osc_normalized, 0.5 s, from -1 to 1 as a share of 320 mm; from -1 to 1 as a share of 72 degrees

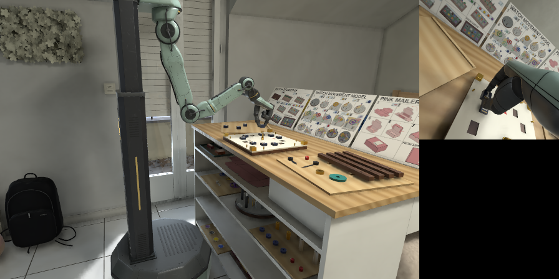R 600 -72 88, -1 1 -100, 100 -7 -1, 9, tips 20 37 148, 21 76 150, 8 53 77, -14 51 68. Base. Camera -206 -1314 371, 35 90 -25, 93 -36 0

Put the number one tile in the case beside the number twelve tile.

[0.055, -0.408, -0.021, 0.003, 0.000, 0.037, 1.00, 0.000, 0.000, 0.000, 0.000, 0.000, 0.000, 0.000, 0.003, -0.003, 0.000, 0.003, -0.003, 0.000, 0.000, 0.000]
